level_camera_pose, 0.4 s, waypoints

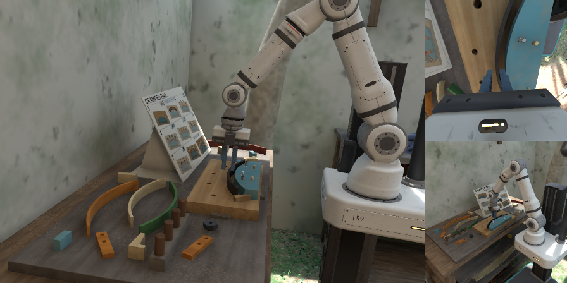R 75 354 1085, -1 100 0, 99 1 -16, 17. Base. Camera 457, 2 25 97, 100 -7 0
R519589521499600500599501484017 B500500500

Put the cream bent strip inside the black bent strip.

R484583503499600499599501484017
